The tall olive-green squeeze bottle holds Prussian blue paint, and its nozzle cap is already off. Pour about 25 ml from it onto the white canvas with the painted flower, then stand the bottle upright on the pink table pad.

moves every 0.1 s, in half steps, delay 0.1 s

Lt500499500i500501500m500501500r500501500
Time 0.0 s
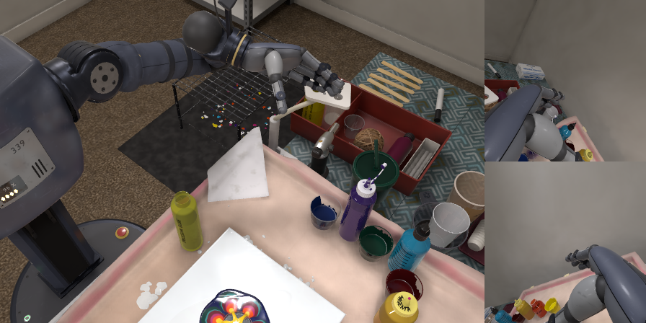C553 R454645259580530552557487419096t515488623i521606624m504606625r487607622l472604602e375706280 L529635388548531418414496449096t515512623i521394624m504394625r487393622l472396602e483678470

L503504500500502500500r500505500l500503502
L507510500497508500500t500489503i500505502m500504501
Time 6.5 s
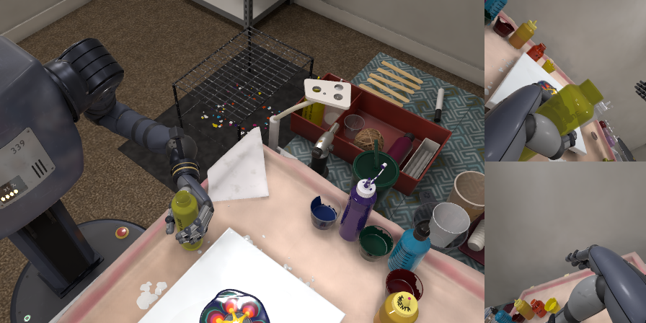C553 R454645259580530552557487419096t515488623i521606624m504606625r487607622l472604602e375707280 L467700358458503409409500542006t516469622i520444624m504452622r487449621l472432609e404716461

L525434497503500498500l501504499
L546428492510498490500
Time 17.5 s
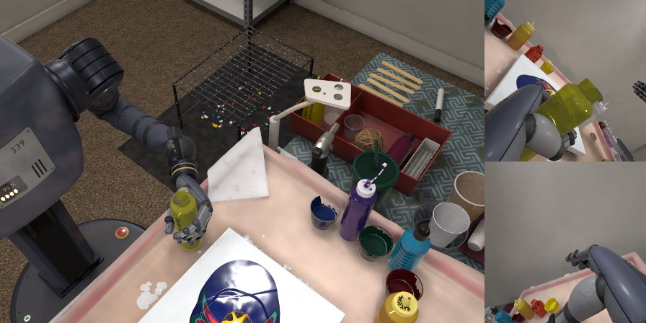C553 R454645259580530552557487419096t515488623i521606624m504606625r487607622l472604602e374706280 L466700358458503409409502542005t516469621i519444624m504455621r488449621l472433610e406714464

hold
hold
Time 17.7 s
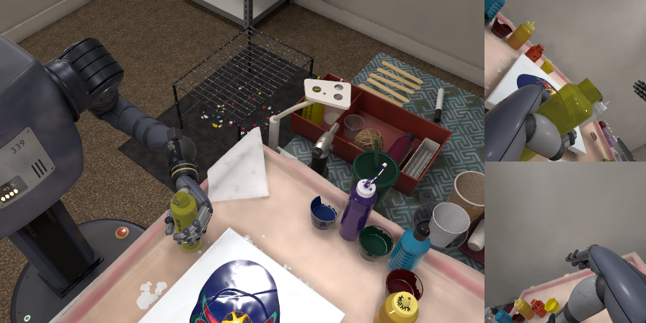C553 R454645259580530552557487419096t515488623i521606624m504606625r487607622l472604602e374706280 L466701357458503409409502542005t516469621i519444624m504455621r488449621l472433610e406714464

L500498500
hold
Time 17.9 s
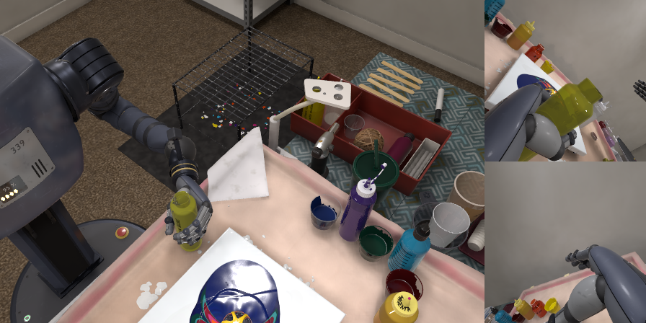C553 R454645259580530552557487419096t515488623i521606624m504606625r487607622l472604602e374706280 L466701357458504409409502542005t516469621i519444624m504455621r488449621l472433610e406714464

hold
hold
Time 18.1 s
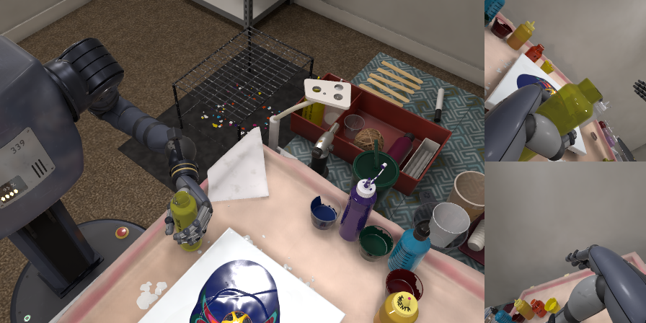C553 R454645259580530552557487419096t515488623i521606624m504606625r487607622l472604602e374706280 L466701357458504409409502542005t516469621i519444624m504455621r488449621l472433610e406714464

hold
Lt502478494i501514496l500502500
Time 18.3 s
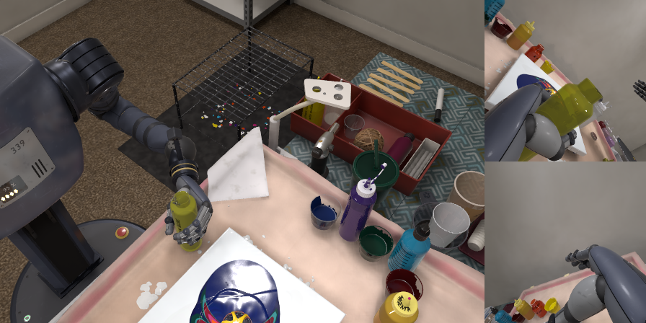C553 R454645259580530552557487419096t515488623i521606624m504606625r487607622l472604602e375706280 L466701357458504409409502542005t516469621i519444624m504455621r488449621l472433610e406714464

Lt501491498i501506499r500501500l500501500
Lt500501500i499500500r500499500l500499500
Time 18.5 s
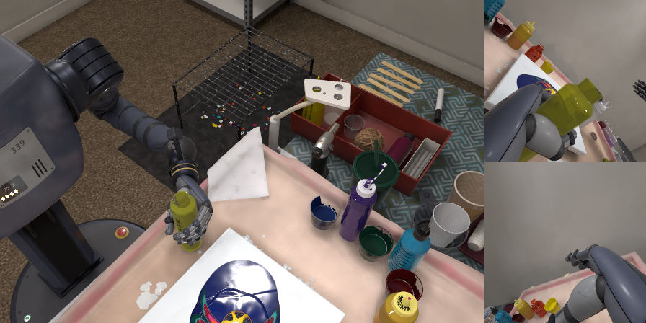C553 R454645259580530552557487419096t515488623i521606624m504606625r487607622l472604602e375706280 L466701357458504409409502542006t516470622i519443624m504455621r488449621l472433610e406714464

Lt500500499i499499499m500498500r500498500l500498500
Lt500500499i499498499m500496500r500496500l500496500
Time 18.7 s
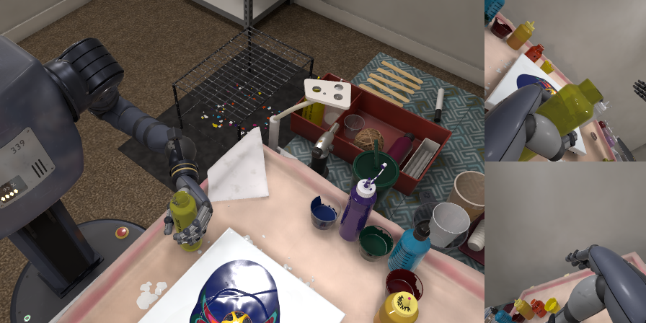C553 R454645259580530552557487419096t515488623i521606624m504606625r487607622l472604602e375706280 L466701357458504409409502542009t516472622i519442625m504455621r488449621l472433610e406714464

Lt501501499i500497499m500495500r500495500l500496500
Lt500510501i500488501m499483502r500483501l501490500
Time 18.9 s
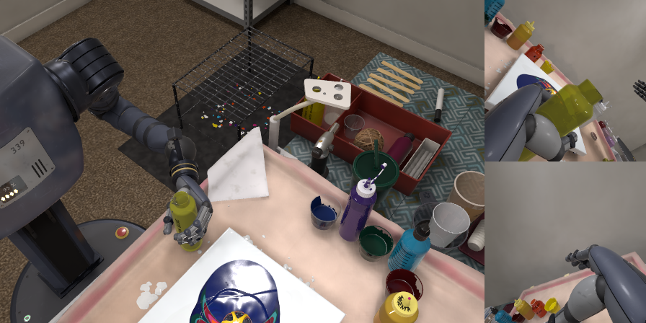C553 R454645259580530552557487419096t515488623i521606624m504606625r487607622l472604602e375706280 L466701357458504409409502542011t516473622i519441624m504453621r488448621l472431610e406714464

Lt500520502i501480501m499471503r500479501l500484500
Lt499529502i502473502m500468504r500473501l500482499
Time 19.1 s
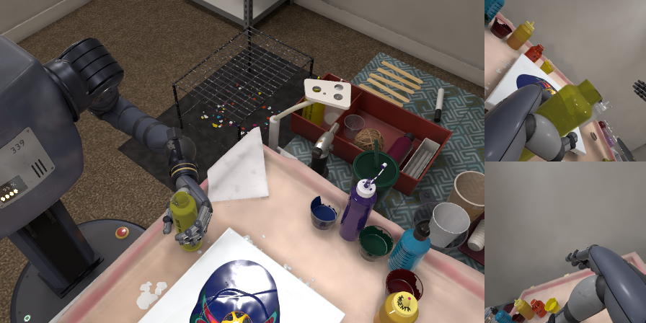C553 R454645259580530552557487419096t515488623i521606624m504606625r487607622l472604602e374706280 L466700357458504409409502542017t516475622i519438624m504448622r488442621l472427610e406714464

Lt499529501i502473501m500470503r500473501l500481496
Lt500520500i501473499m501473502r500474501l501484494
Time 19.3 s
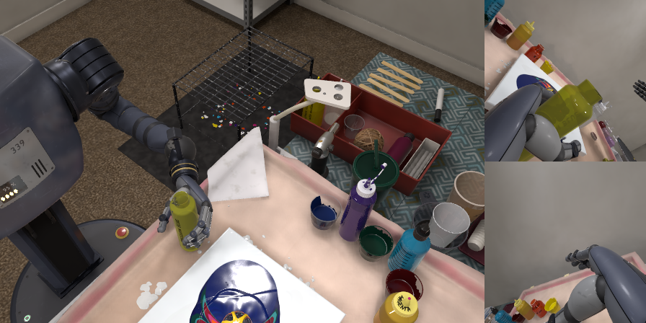C553 R454645259580530552557487419096t515488623i521606624m504606625r487607622l472604602e374706280 L466700357458504409409502542052t516491624i519421625m503426624r488426622l472414610e406714464

Lt500511499i501482498m500478500r500480499l500486494
Lm500485499r500488499
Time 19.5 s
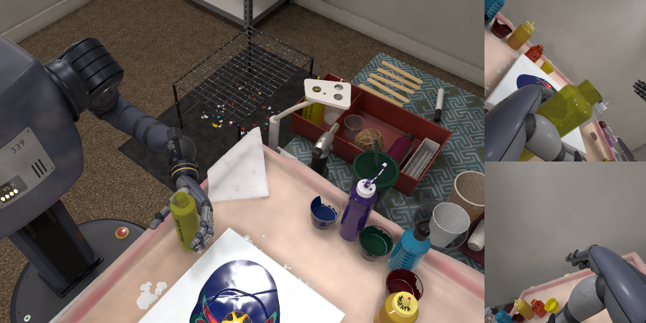C553 R454645259580530552557487419096t515488623i521606624m504606625r487607622l472604602e374706280 L466700357458504409409502542087t515508624i520404626m504409626r487408623l472404606e406714464

Lr500492499
hold
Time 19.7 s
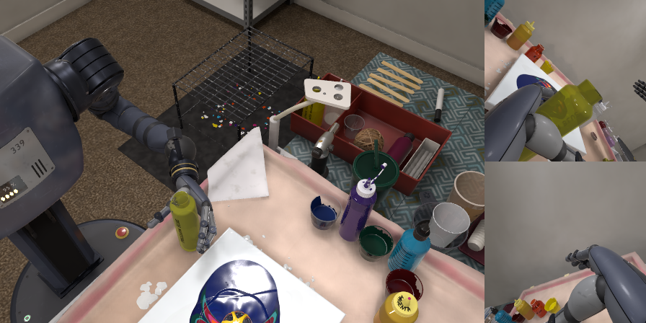C553 R454645259580530552557487419096t515488623i521606624m504606625r487607622l472604602e374706280 L466700357458504409409502542096t515512623i521394624m504395626r487397622l472397603e406714464

hold
hold
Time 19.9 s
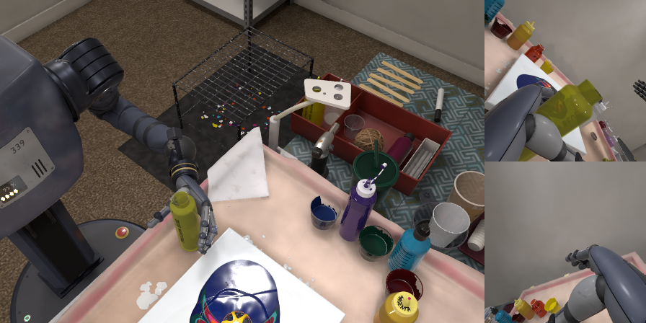C553 R454645259580530552557487419096t515488623i521606624m504606625r487607622l472604602e374706280 L466700357458504409409502542096t515512623i521394624m504394625r487394622l472397603e406714464

L503498508
L508494519
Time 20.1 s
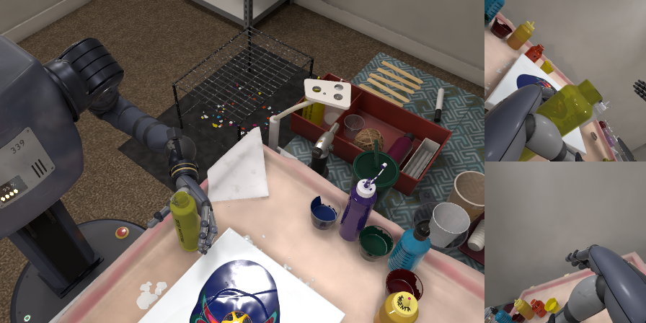C553 R454645259580530552557487419096t515488623i521606624m504606625r487607622l472604602e374706280 L466700357458504409409502542096t515512623i521394624m504394625r487394622l472397603e406714464

L518486539
L528478559
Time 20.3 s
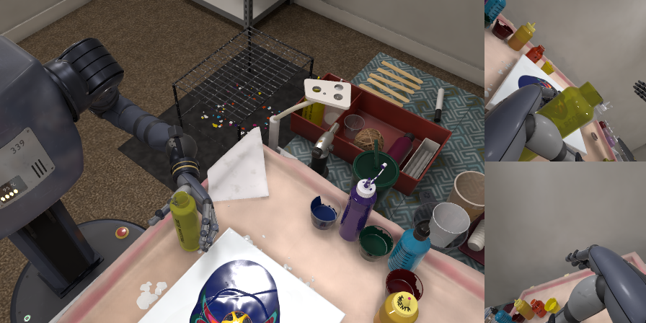C553 R454645259580530552557487419096t515488623i521606624m504606625r487607622l472604602e374706280 L468700360458504409409502542096t515512623i521394624m504394625r487394622l472397603e407713467

L534470571
L535464576
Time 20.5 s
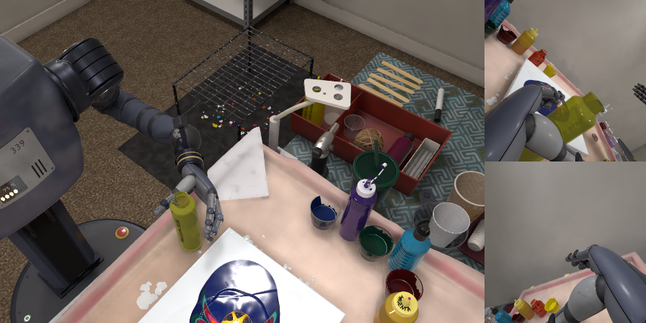C553 R454645259580530552557487419096t515488623i521606624m504606625r487607622l472604602e374706280 L471697368458504409409502542096t515512623i521394624m504394625r487394622l472397603e407710470

L533462570
L529464561
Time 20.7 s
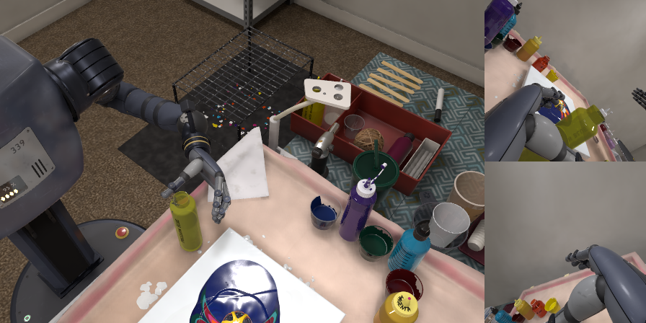C553 R454645259580530552557487419096t515488623i521606624m504606625r487607622l472604602e374706280 L474694374458504409409502542096t515512623i521394624m504394625r487394622l472397603e407709472

L520470542
L512478523
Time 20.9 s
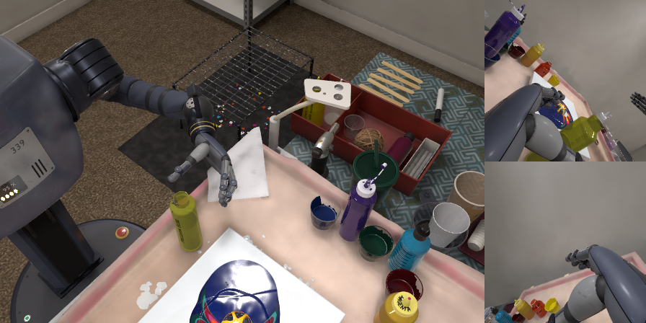C553 R454645259580530552557487419096t515488623i521606624m504606625r487607622l472604602e374706280 L477690381458504409409502542096t515512623i521394624m504394625r487394622l472397603e408707475

L505488511
hold
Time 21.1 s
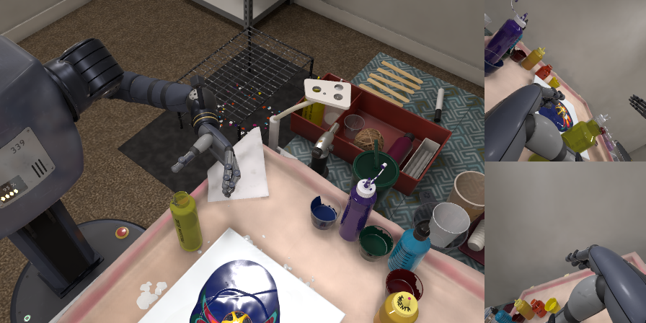C553 R454645259580530552557487419096t515488623i521606624m504606625r487607622l472604602e374706280 L479687384458504409409502542096t515512623i521394624m504394625r487394622l472397603e409706476

hold
hold
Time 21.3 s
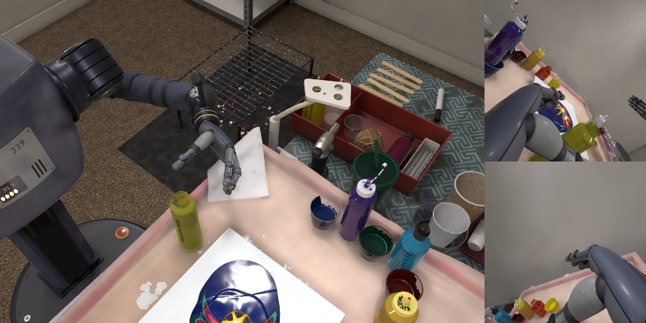C553 R454645259580530552557487419096t515488623i521606624m504606625r487607622l472604602e374706280 L479687384458504409409502542096t515512623i521394624m504394625r487394622l472397603e409706476

hold
hold
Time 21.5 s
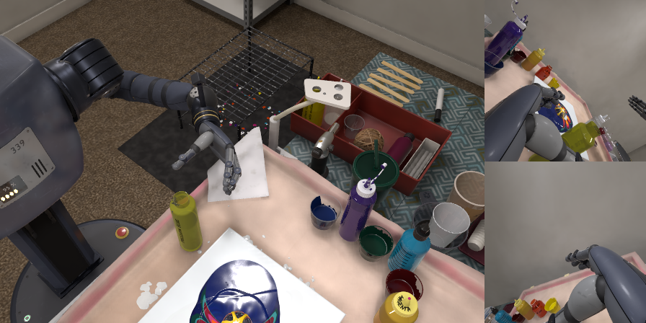C553 R454645259580530552557487419096t515488623i521606624m504606625r487607622l472604602e375706280 L479687384458504409409502542096t515512623i521394624m504394625r487394622l472397603e409706476

hold
hold
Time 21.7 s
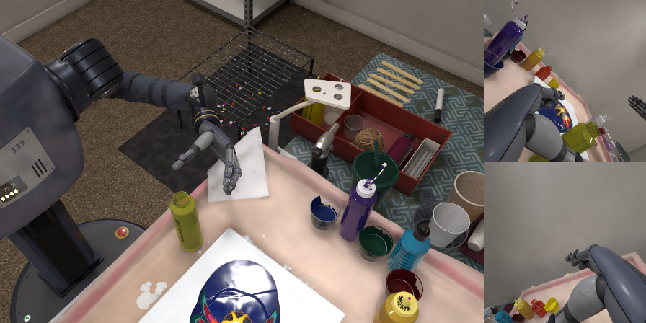C553 R454645259580530552557487419096t515488623i521606624m504606625r487607622l472604602e375706280 L479687384458504409409502542096t515512623i521394624m504394625r487394622l472397603e409706476

hold
hold
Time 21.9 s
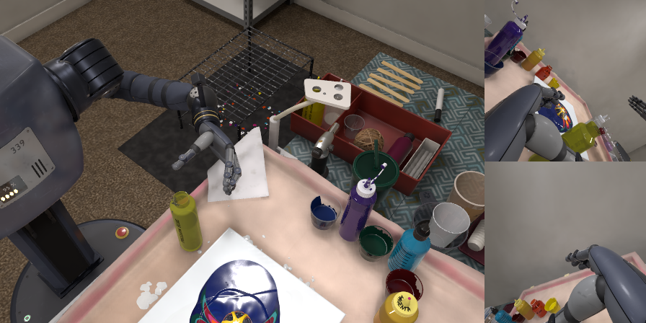C553 R454645259580530552557487419096t515488623i521606624m504606625r487607622l472604602e375706280 L479687384458504409409502542096t515512623i521394624m504394625r487394622l472397603e409706476

hold
hold
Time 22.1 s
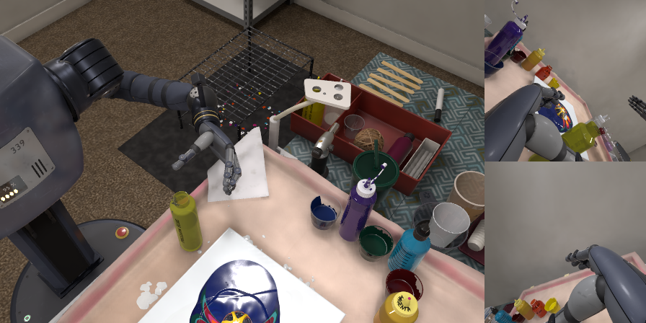C553 R454645259580530552557487419096t515488623i521606624m504606625r487607622l472604602e375706280 L479687384458504409409502542096t515512623i521394624m504394625r487394622l472397603e409706476

hold
hold
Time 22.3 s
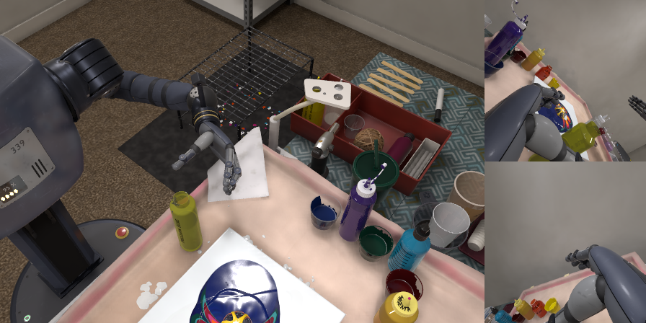C553 R454645259580530552557487419096t515488623i521606624m504606625r487607622l472604602e374706280 L479687384458504409409502542096t515512623i521394624m504394625r487394622l472397603e409706476

hold
hold
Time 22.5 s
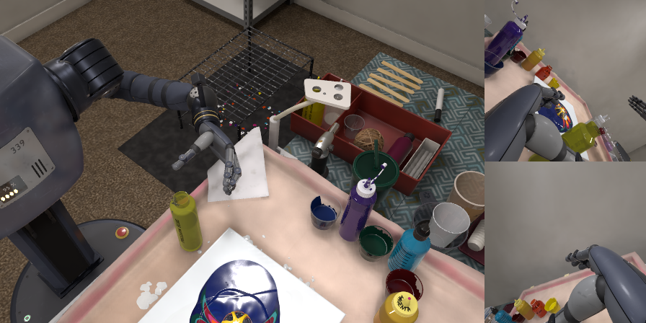C553 R454645259580530552557487419096t515488623i521606624m504606625r487607622l472604602e374706280 L479687384458504409409502542096t515512623i521394624m504394625r487394622l472397603e409706476

done
